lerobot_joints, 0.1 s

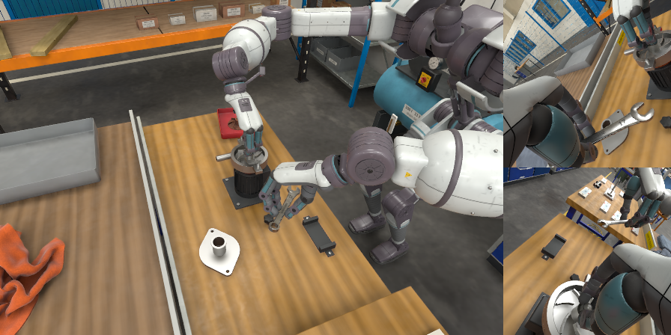R joints 119 33 -83 86 108 -65 -41, 788 -2 892, 0 -2 -100, 2 100 -2, 8, tips 20 45 153, 30 73 154, 6 73 155. L joints 132 64 -98 101 91 -44 -10, 817 299 942, 21 3 -98, -70 71 -13, 10, tips 21 -43 153, 29 -73 155, 6 -74 154. Torso joints 320. Base. Camera 1071 723 1528, -27 -68 -68, -93 36 2
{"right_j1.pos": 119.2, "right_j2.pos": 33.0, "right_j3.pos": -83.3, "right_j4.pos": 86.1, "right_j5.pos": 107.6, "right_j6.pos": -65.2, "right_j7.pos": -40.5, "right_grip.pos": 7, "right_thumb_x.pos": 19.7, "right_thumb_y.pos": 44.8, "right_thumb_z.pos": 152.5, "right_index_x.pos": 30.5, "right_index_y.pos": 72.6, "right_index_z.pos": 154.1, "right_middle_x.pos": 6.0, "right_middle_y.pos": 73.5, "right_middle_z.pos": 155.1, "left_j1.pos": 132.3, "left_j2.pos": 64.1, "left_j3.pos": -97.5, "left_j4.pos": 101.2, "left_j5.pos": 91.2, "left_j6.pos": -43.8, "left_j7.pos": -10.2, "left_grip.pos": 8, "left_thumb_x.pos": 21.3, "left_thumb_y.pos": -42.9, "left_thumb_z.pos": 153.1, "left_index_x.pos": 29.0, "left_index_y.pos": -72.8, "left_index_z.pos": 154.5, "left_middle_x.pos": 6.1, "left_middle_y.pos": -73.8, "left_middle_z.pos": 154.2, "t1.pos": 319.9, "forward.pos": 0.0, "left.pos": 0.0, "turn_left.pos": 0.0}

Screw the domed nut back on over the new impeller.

{"right_j1.pos": 121.2, "right_j2.pos": 35.2, "right_j3.pos": -86.7, "right_j4.pos": 90.7, "right_j5.pos": 102.8, "right_j6.pos": -58.1, "right_j7.pos": -27.4, "right_grip.pos": 0, "right_thumb_x.pos": 23.4, "right_thumb_y.pos": 58.1, "right_thumb_z.pos": 148.7, "right_index_x.pos": 29.3, "right_index_y.pos": 65.1, "right_index_z.pos": 151.6, "right_middle_x.pos": 5.9, "right_middle_y.pos": 66.1, "right_middle_z.pos": 152.5, "left_j1.pos": 132.2, "left_j2.pos": 64.0, "left_j3.pos": -97.6, "left_j4.pos": 101.0, "left_j5.pos": 91.2, "left_j6.pos": -43.8, "left_j7.pos": -10.3, "left_grip.pos": 0, "left_thumb_x.pos": 23.6, "left_thumb_y.pos": -59.0, "left_thumb_z.pos": 148.1, "left_index_x.pos": 29.5, "left_index_y.pos": -60.5, "left_index_z.pos": 149.9, "left_middle_x.pos": 5.9, "left_middle_y.pos": -69.8, "left_middle_z.pos": 153.1, "t1.pos": 320.4, "forward.pos": 0.0, "left.pos": 0.0, "turn_left.pos": 0.0}
